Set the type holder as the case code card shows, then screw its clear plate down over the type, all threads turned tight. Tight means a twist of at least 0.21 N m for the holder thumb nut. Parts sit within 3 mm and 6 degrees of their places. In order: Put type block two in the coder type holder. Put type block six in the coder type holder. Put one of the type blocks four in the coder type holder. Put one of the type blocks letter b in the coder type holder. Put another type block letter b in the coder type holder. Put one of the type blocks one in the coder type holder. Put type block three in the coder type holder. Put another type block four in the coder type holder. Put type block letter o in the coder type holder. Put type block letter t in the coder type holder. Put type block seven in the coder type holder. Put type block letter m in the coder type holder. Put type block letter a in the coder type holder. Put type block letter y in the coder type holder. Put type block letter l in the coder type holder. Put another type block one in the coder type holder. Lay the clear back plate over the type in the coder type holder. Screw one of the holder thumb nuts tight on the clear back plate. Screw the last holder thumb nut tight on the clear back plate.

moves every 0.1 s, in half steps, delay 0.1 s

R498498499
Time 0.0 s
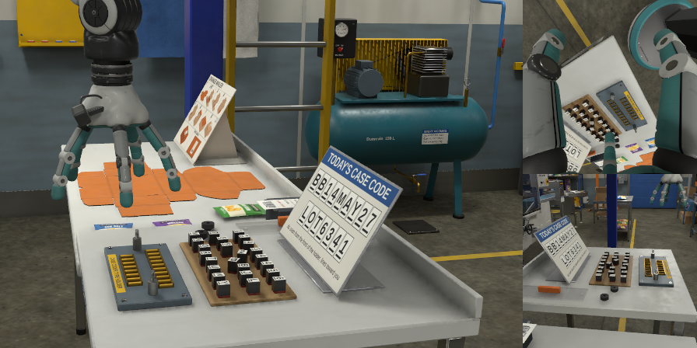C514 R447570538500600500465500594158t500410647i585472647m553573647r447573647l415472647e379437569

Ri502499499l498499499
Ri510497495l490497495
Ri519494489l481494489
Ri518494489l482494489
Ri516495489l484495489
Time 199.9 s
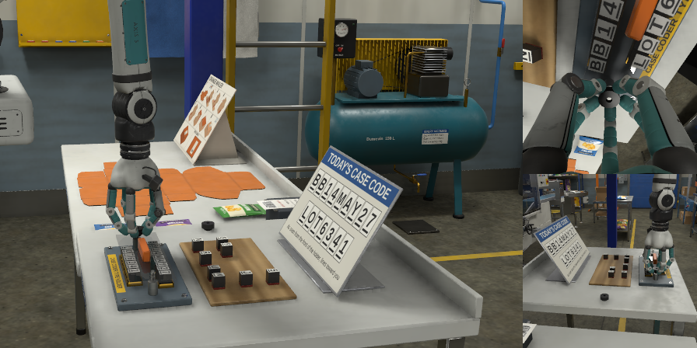C514 R441620636500600500411500546026t500478646i518494646m512516646r489517647l479494647e427456627

R501496498500608500500t500511495i485506491m489487491r509485490l518505490
R499498497501608498500t500511494i483506490m487485489r510483489l519505489
R499496497501608498500
R499496497500608500500l519506489
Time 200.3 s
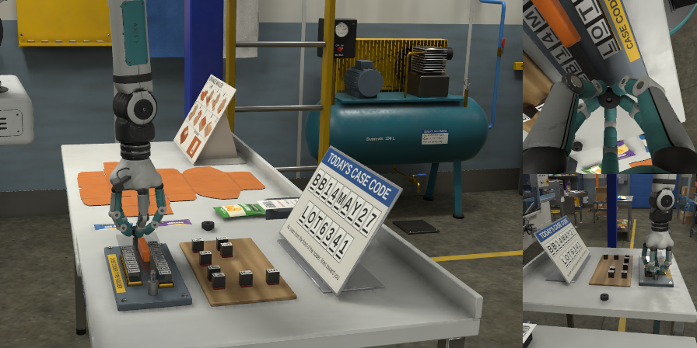C514 R441620636500600500470500595024t500480645i518495645m512515646r489516646l481494646e428457627

R501496496500610500500m487486489
R499496496500610500500
R499496496500612500500
R499496496500614500500
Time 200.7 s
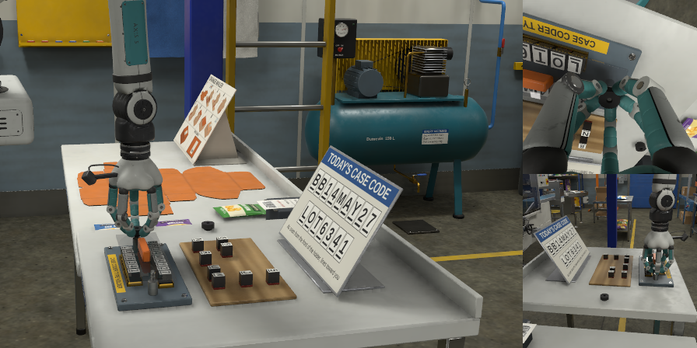C514 R441620636500600500548500588023t500480645i518495645m512515646r489516646l481493646e428457627

R499496496500614500500
R499496496500614500500
R498496495500612500500m485487489r507482490
R498496495500610500500i484510490r505481490l519501490
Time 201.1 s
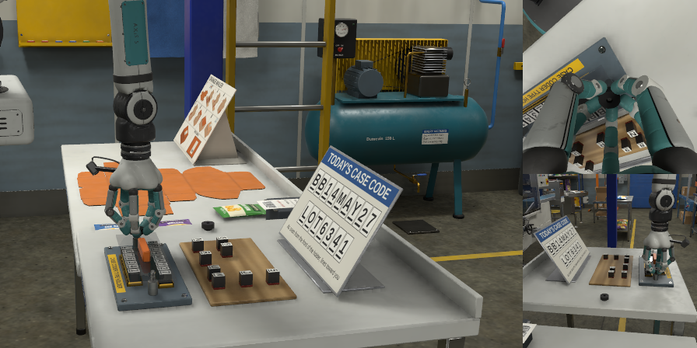C514 R441620636500600500597500523023t500480645i517492645m513514646r492517645l480497646e428457627

R498496495500610500500t500510495i485513490m483490490r502480490l520498490
R498496495500598500500i486515490r501479490l521496490
R498496495500570500500
R495496496500548500500i486516490m483491490l521496489
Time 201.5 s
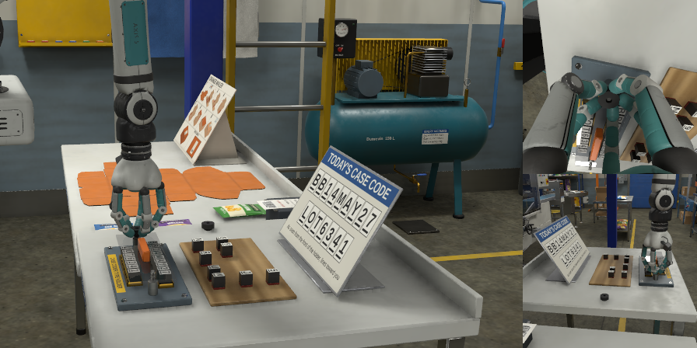C514 R441620636500600500585500448022t500480645i516490645m513513645r493517645l480497646e428457627

R495496496500538500500r501479489l522496488
R495496496500536500500i487517489r500478489l522495488
R495496496500536500500
R495496496500536500500i487518489m483492490r499477489l522493488
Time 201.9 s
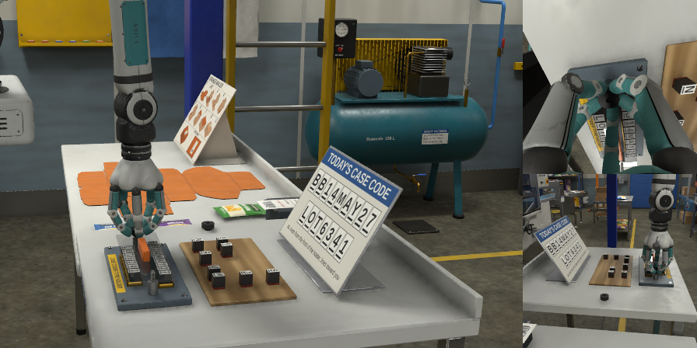C514 R441620636500600500565500424022t500480645i516491645m512513645r493517645l480497646e428457627

R495496496500536500500i488519489r499476488l523493488
R495496496500536500500
R495496496500536500500m483492490l523492488
R499498497500488500500
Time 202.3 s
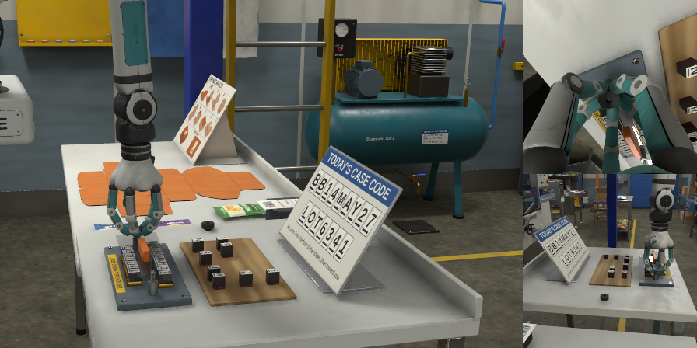C514 R441620636500600500544500410022t500480645i516491645m512513645r493517645l480496646e428457627

hold
hold
hold
hold
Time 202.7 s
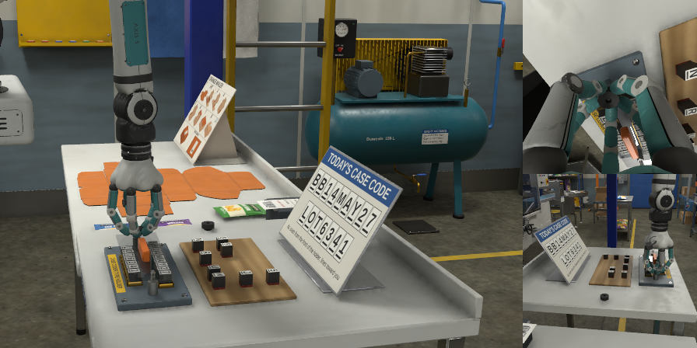C514 R442620636500600500550500413022t500480645i516492645m509515645r491517646l480493646e428457627

Rt500506497i492509494m492495495r502487494l513500494
Rt500501500i499501500m500499500r500499500l501500500
Rt500499500i501500500m501500500r499500500l499500500
Rr499500500
Rt500499499i501501499m500501499
Rr498500499l500499499
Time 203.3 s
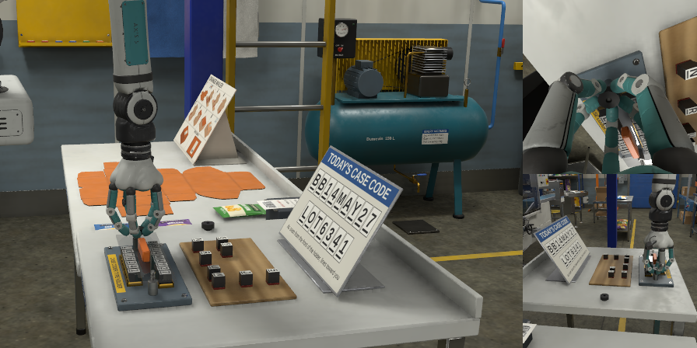C514 R441620636500600500549500413026t500478645i518491646m511516645r491519646l478494647e428457627

Rt500495500i504500500m502504500r496502500l496498500
Rt500494501i509500501m504507501r493505500l494497500
Ri509500501m505506501l495498500
Rt500498501i505500501r496502500
Rm502501501
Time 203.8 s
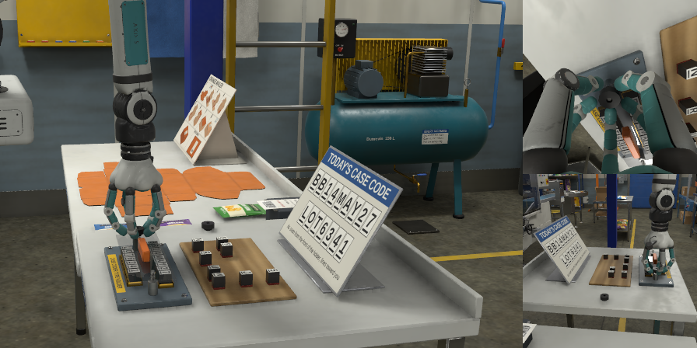C514 R441620636500600500549500413038t500472646i525491646m515522646r485523646l474491646e428457627

R499496497r499500501
R499488497
R499474497
R504468506500490500500
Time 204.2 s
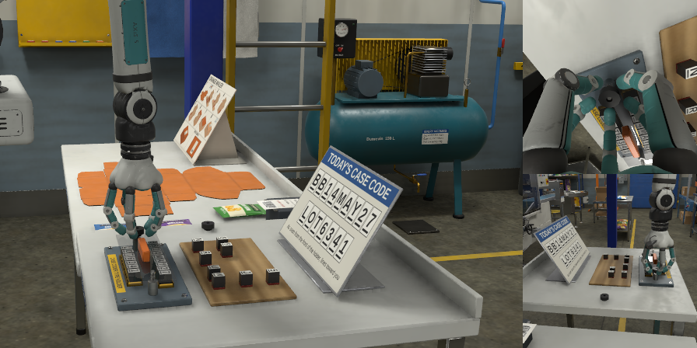C514 R441619636500600500549500413041t500472646i527491647m517523647r483523647l473491646e427456626

R514472520500468500500
R526484534500444500500
R535498546500426500500
R539508552500418500500
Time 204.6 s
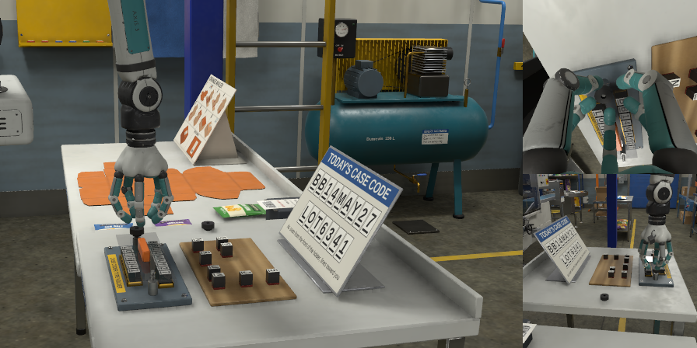C514 R444614640500600500567500426041t500472646i527491647m517523647r483523647l473491646e424453625

R540510554500416500500
R540510554500416500500
R539510554500416500500
R539510554502414501500
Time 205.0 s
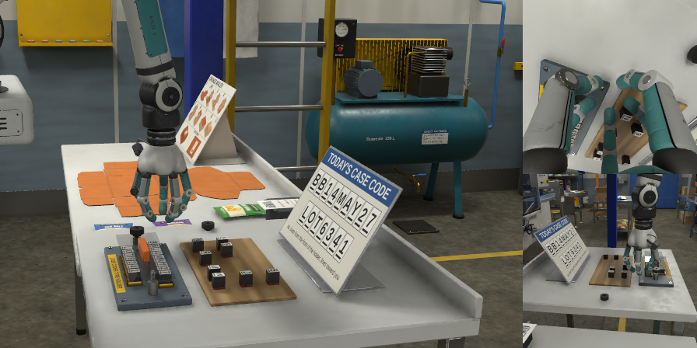C514 R453616652500600500598500479041t500472646i527491647m517523647r483523647l473491646e426458631

R539510552502414501500
R541510552501416498500
R540510554501414498500
R539510554500414500500
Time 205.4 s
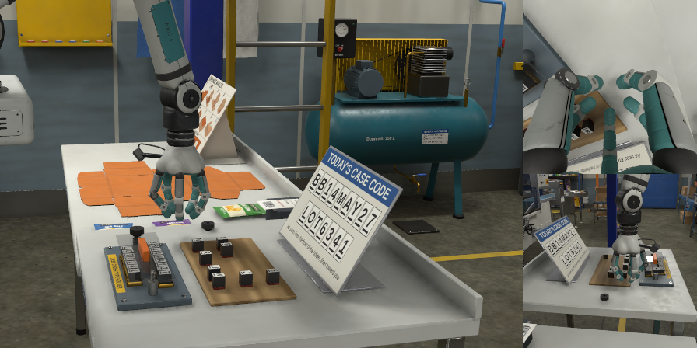C514 R462619664500600500591500541041t500472646i527491647m517523647r483523647l473491646e429464636

R539510554500416500500
R538510549502420501500
R534508543502428501500
R526508534501444498500
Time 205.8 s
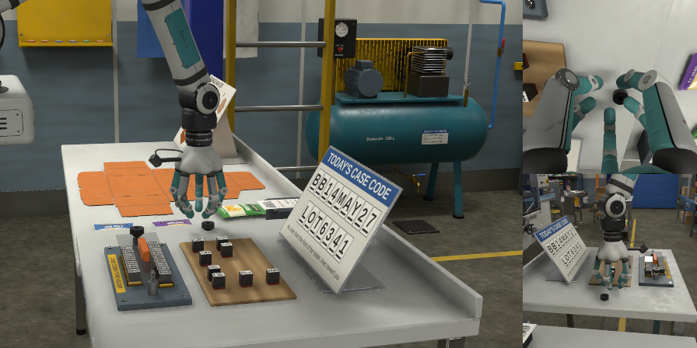C514 R471621676499600499550501587041t500472646i527491647m517523647r483523647l473491646e431472641

R516512522501462498500
R507512511501478498500
hold
hold
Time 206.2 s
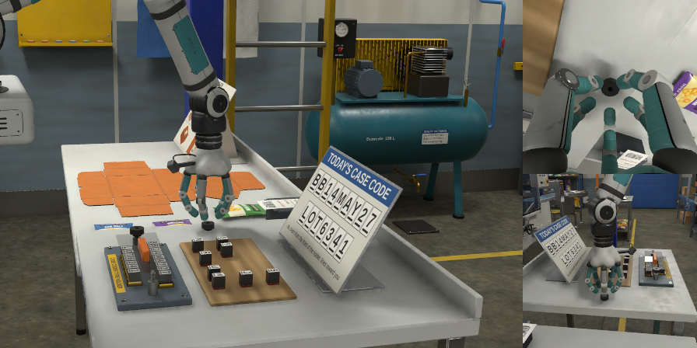C514 R475624682500600499521501598041t500472646i527491647m517523647r483523647l473491646e433477644

hold
hold
R499512497502498501500
R499524497
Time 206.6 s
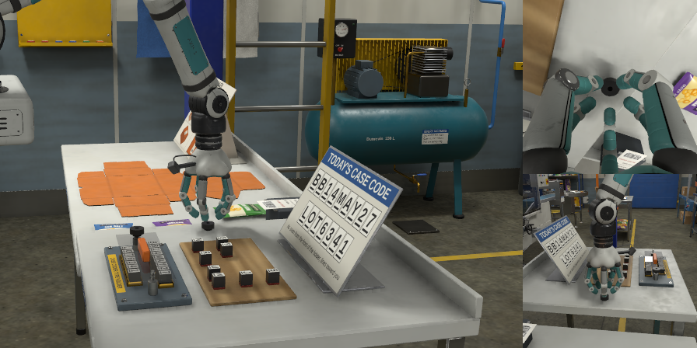C514 R475625682500600500520500598041t500472646i527491647m517523647r483523647l473491646e433477644

R499526497
R499520497500500500500
R497514497
R499510497
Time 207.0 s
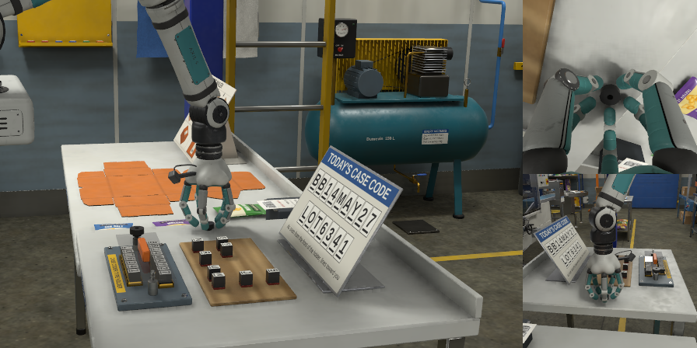C514 R475630682500600500519500598041t500472646i527491647m517523647r483523647l473491646e434481645

R499504497
hold
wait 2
Rt500503501i497502500m498497500r503497500l502501501
Rt500504501i495502500m497496500r504495500l504501501
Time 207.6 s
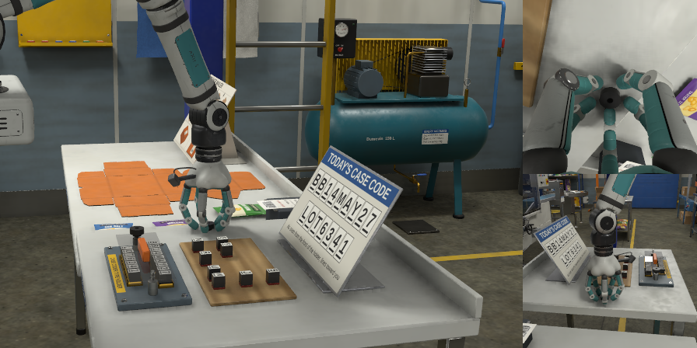C514 R475631682500600500519500598041t500472646i527491647m517523647r483523647l473491646e435482645

Rt500505500m497496500l504502500
Rt500506500i495502500m497495500r503495500l506502500
Rt500502499i499500499m499499499r501498499l502501499
Rt500504498i494502497m496495497r504494497l506502497
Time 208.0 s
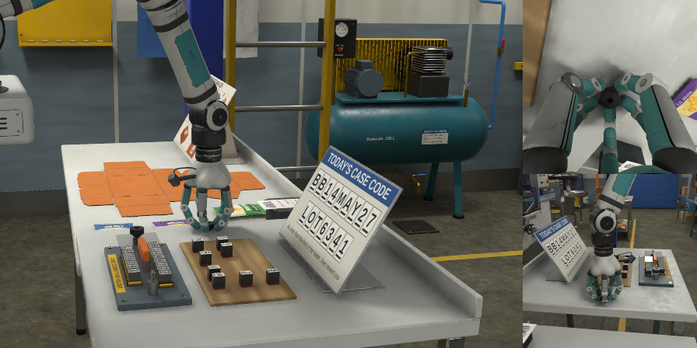C514 R475631682500600500519500598030t500478647i522493647m514519647r487519647l477493647e435482645

Rt500508496i489503495m493491495r507490494l511503495
Rt500511495i486505493m491488493r510487492l514505493
Rm493489494l512504494
hold
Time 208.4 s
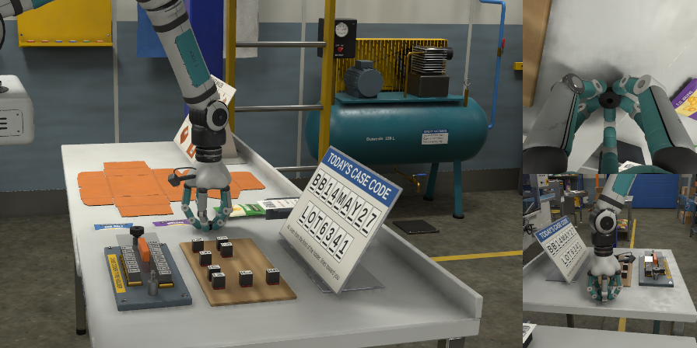C514 R475631682500600500519500598024t500479646i519494645m511516645r488516646l481494645e435482645

R499488497i488504494r508488493
R499472497
R498452489500496500500
R495438473500490500500
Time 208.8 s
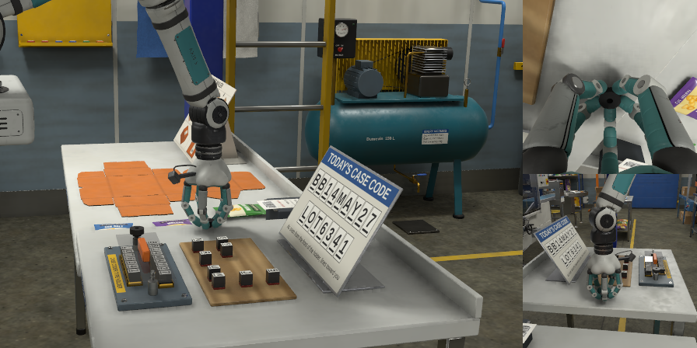C514 R475629682500600500519500598024t500480646i518494645m511516645r488516646l481494645e434480645

R490440444500480500500
R483460409500466500500
R480480387500458500500
R477488382500456500500
